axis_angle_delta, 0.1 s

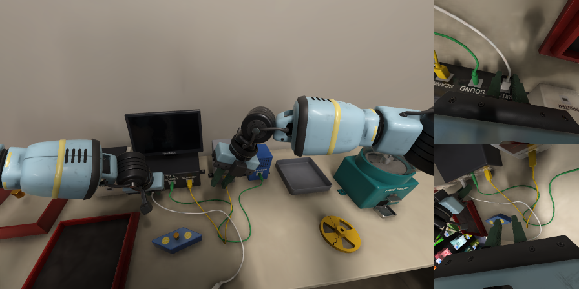R 479 -50 157, -1 42 -91, 3 -91 -42, 22. L 558 173 41, 37 1 -93, -3 100 0, 22. Base. Camera 151 -9 558, 78 -8 -62, -10 -99 0

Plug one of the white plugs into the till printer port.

left position: -0.6 -0.1 -0.1; rotation: -0.04 0.99 -0.10 3.3; gripper: 2.2
base: 0.0 0.0 0.0
